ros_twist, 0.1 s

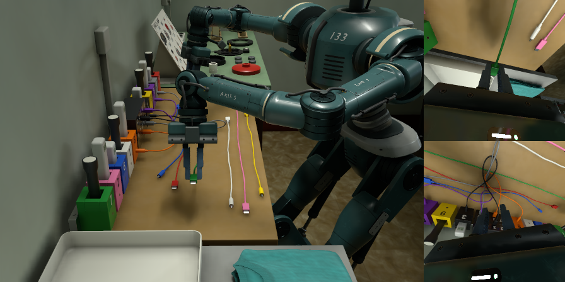R 401 -317 181, 21 3 -98, -15 99 -1, 26. L 558 157 121, 13 32 -94, -93 37 -1, 16. Base. Camera 835 1015 638, -32 -84 -43, -93 36 -2

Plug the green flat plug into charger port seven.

right_twist: {linear: {x: 0.000, y: 0.000, z: 0.000}, angular: {x: 0.00, y: 0.00, z: 0.00}}
right_gripper: {position: 0.026}
left_twist: {linear: {x: 0.002, y: 0.002, z: 0.048}, angular: {x: 0.00, y: 0.00, z: 0.00}}
left_gripper: {position: 0.000}
cmd_vel: {linear: {x: 0.000, y: 0.000}, angular: {z: 0.00}}
